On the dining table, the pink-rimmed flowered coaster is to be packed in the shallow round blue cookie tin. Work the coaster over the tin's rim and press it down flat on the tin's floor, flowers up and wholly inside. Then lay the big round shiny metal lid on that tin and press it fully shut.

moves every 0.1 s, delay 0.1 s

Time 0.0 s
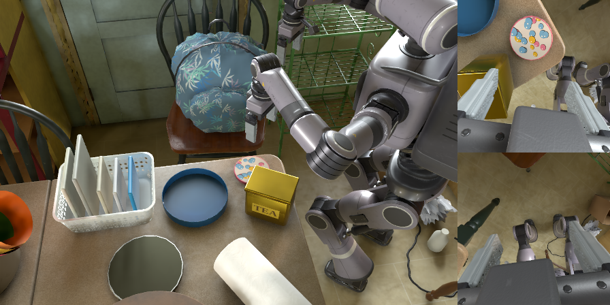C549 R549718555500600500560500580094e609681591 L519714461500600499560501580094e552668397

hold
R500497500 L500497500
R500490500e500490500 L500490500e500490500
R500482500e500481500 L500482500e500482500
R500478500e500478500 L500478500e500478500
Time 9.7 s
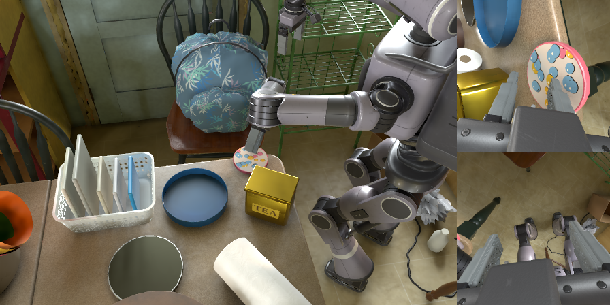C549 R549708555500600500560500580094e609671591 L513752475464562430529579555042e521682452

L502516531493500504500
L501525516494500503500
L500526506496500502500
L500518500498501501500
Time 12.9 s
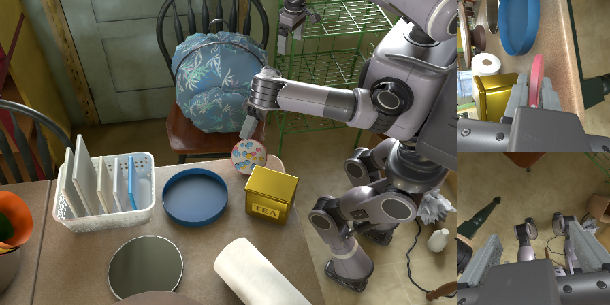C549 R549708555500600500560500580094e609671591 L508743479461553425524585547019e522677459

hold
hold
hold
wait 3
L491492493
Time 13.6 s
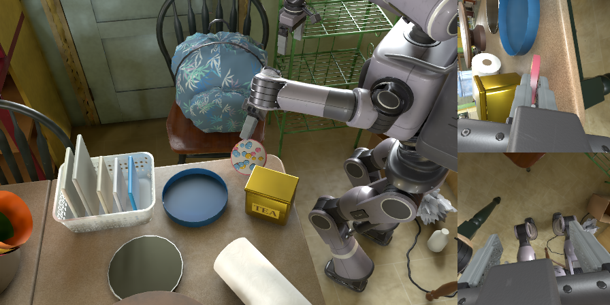C549 R549708555500600500560500580094e609671591 L508743479461553425524585547011e522677459

L483485486501501500500
L478484480501502499500e501486474
L475487479501502499500e502487475
L471491477501502500500
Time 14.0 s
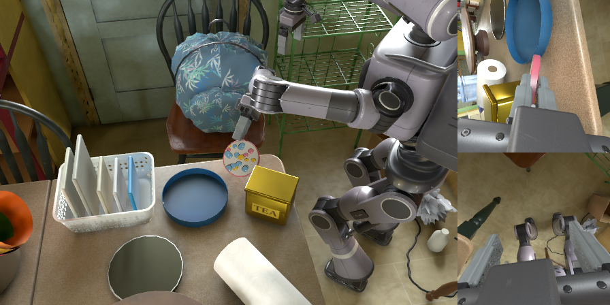C549 R549708555500600500560500580094e609671591 L501738472460554426526584548011e522673452

L469495474501502500500
L468498472501502499500
L467499472501502499500
L467499473502503499500
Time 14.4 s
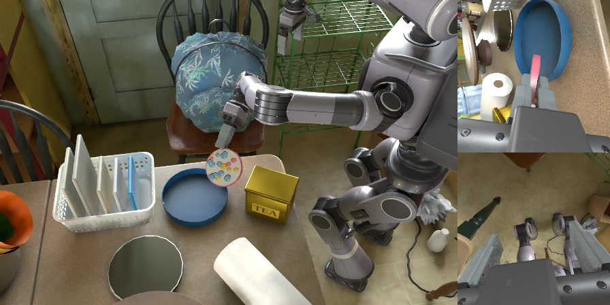C549 R549708555500600500560500580094e609671591 L488736461459556428528583549011e523671440

L467500474
L468502474501502500500e504511478
L471507475501502500500e504517477
L480516480501502500500e502522483
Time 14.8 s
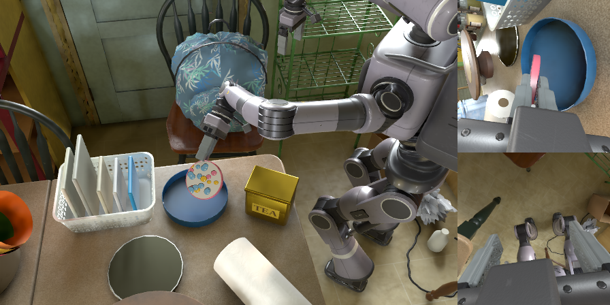C549 R549708555500600500560500580094e609671591 L474736449458558431531581550011e525673429

L488523487e500518493
L495521493e499512499
L498514497
L500507500
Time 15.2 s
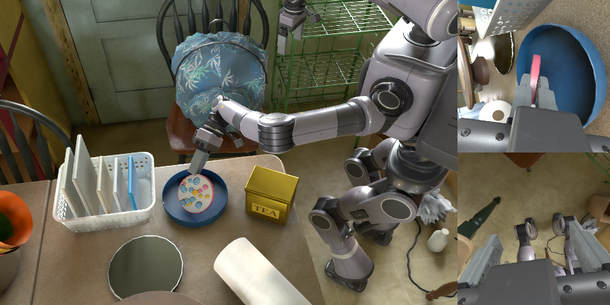C549 R549708555500600500560500580094e609671591 L469744444457558431531581549011e525681425

hold
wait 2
L500501500501500499520
hold
hold
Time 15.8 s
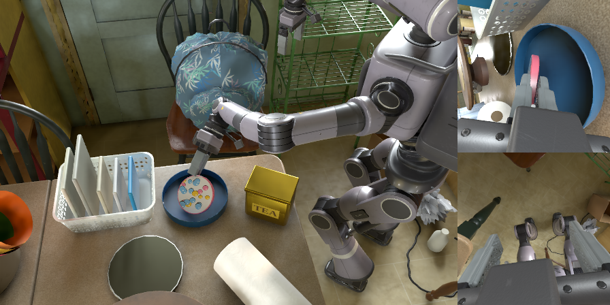C549 R549708555500600500560500580094e609671591 L469745444456558431531581549011e525681426

hold
hold
hold
L500504500503500499500
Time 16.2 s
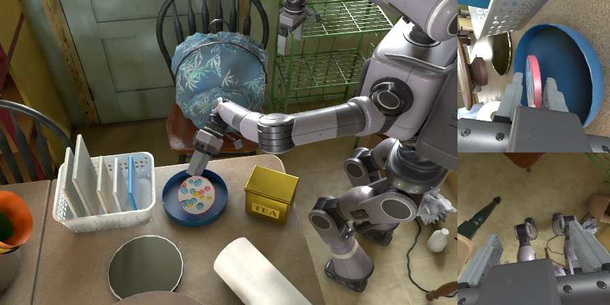C549 R549708555500600500560500580094e609671591 L469746444457559432532581549031e525681426

L500513500508500496500
L500520500510500493500
L500520500510500493500e503508491
L501516501511500493500e504508489
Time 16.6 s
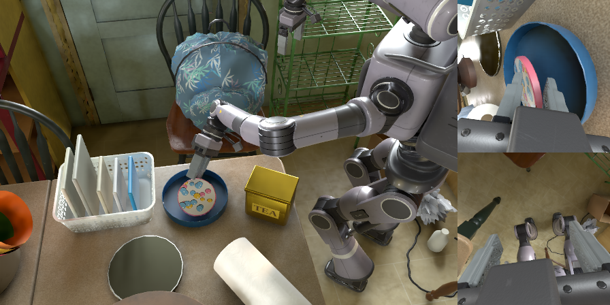C549 R549708555500600500560500580094e609671591 L469750444460567437536574557031e526683424

L502510503513500492500
L503505506515500490500
L504502507516500490500
L504500507516498490500
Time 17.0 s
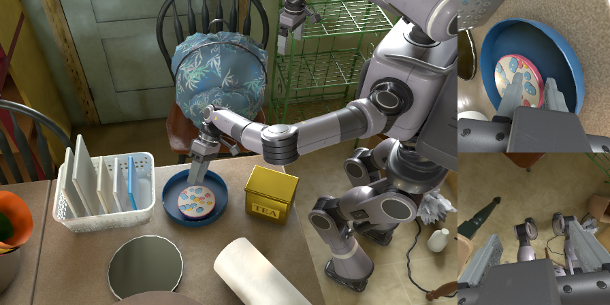C549 R549708555500600500560500580094e609671591 L470755445469582451544557569031e528685419

L503496505516494491500
L502492503515491492500
L501490498513488493500
L499491493511485495500
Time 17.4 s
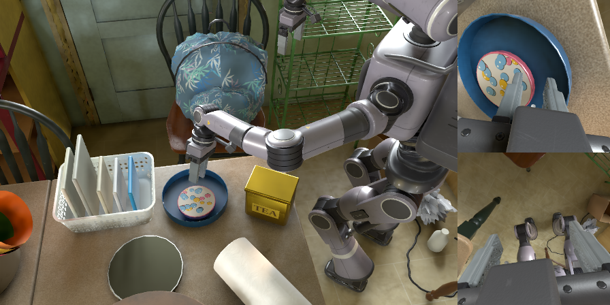C549 R549708555500600500560500580094e609671591 L471754447484594471544534583031e530685415

L498493488509484496500
L497495484508483497500
L497496483508482498500
L497496482508482499500
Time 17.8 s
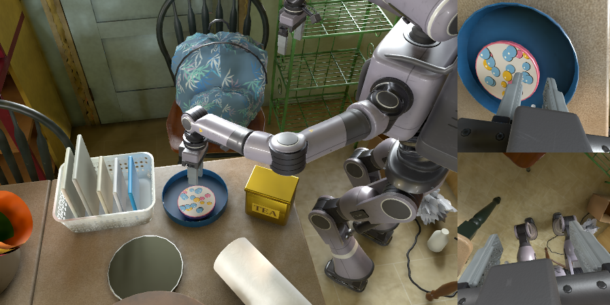C549 R549708555500600500560500580094e609671591 L471751443496598483525518595031e532685412

L497496482508482499500
L496497483508483499500
L496496483508483500500
L498497486506486501500
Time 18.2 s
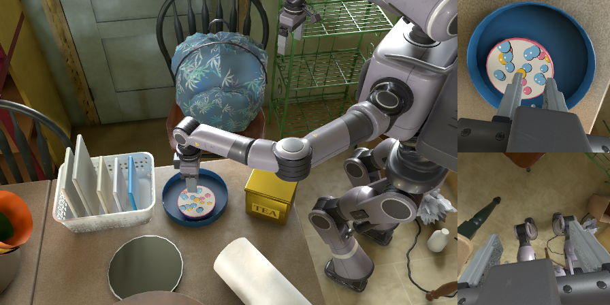C549 R549708555500600500560500580094e609671591 L469749435500600495499505600031e534685408

hold
L499500499
hold
L500500500
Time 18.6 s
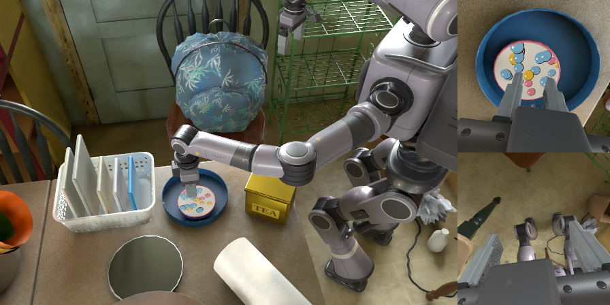C549 R549708555500600500560500580094e609671591 L469748432500600500486500599031e536686406

L503506498
L508516495
L510522494
L507519496
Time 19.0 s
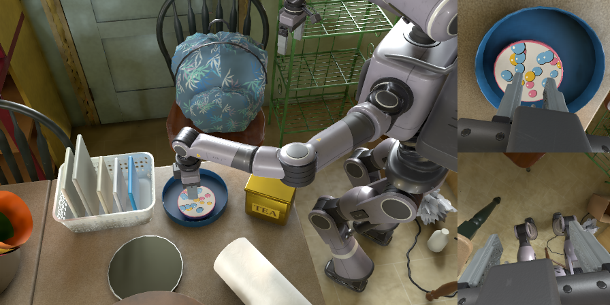C549 R549708555500600500560500580094e609671591 L470752431500600500487500599031e537687404

L503514499
L501513500
L500510500
hold
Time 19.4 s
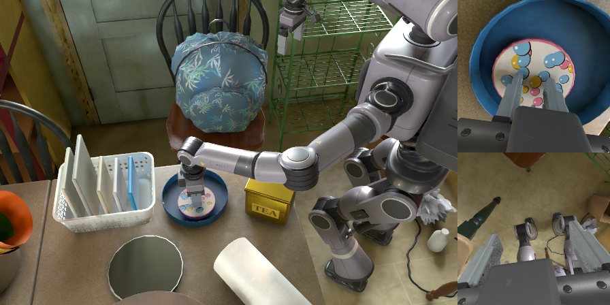C549 R549708555500600500560500580094e609671591 L472759430499600500487500599031e537688403

hold
hold
L499487506e499495501
L497474513e497492504
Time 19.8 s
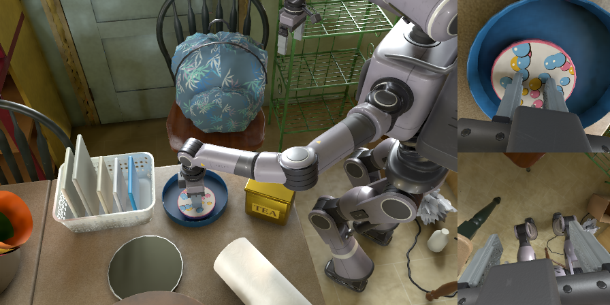C549 R549708555500600500560500580094e609671591 L472759430500600499487501599031e537688404

L495477528e491493513
L494490541e485496522
L493498548500500499500e482497528
L493499548e483497530
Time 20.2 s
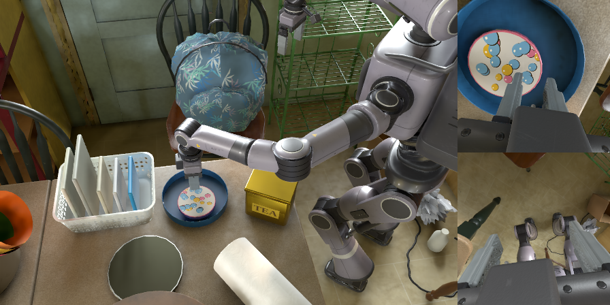C549 R549708555500600500560500580094e609671591 L470752443500600500487500599031e534685408

L495506539
L496514528
L498520514
L499521504
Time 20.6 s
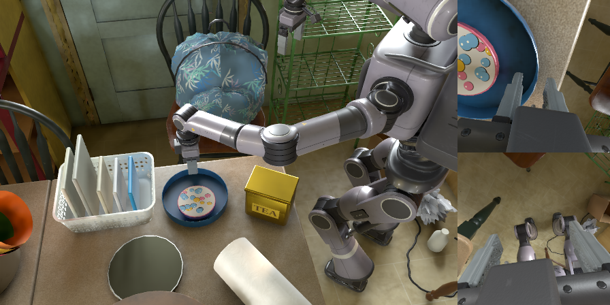C549 R549708555500600500560500580094e609671591 L467755458500600500487500599031e527686420

L500514500
L500505500
hold
hold
L500500500500500500469
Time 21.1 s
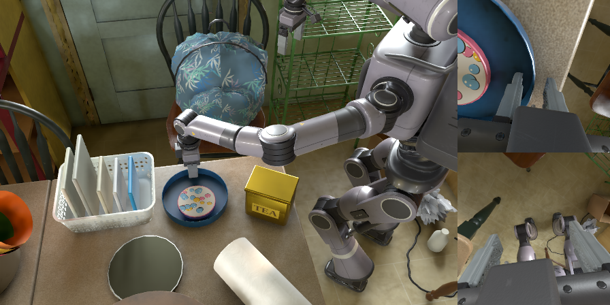C549 R549708555500600500560500580094e609671591 L467760459500600500487500599031e527688422

hold
hold
hold
hold
L500500500
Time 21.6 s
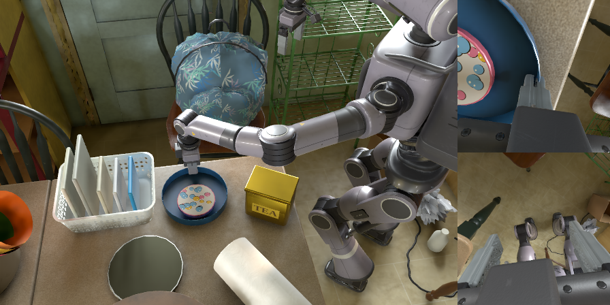C549 R549708555500600500560500580094e609671591 L467760459500600500487500599002e527688422

L504498504
L510494511
L518492520
L526495528
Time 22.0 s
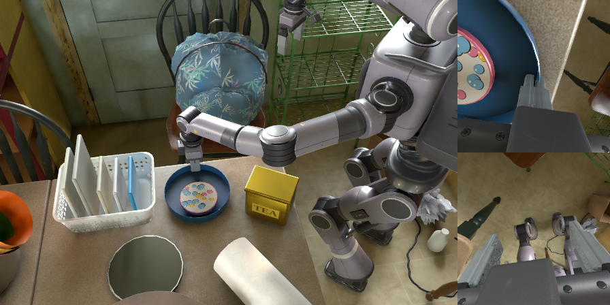C549 R549708555500600500560500580094e609671591 L470759462500600500487500599002e527687421

Re500500500 L531498532e500495501
L532499533e498494505
L533499534
L533499533
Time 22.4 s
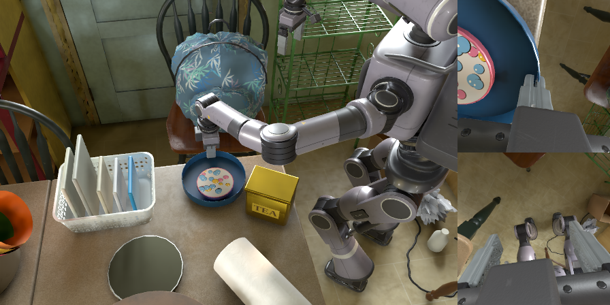C549 R549708555500600500560500580094e609671591 L483758476500600500486500599002e527685421

L534499532
L536499529
L539499523
L543500516e499496504
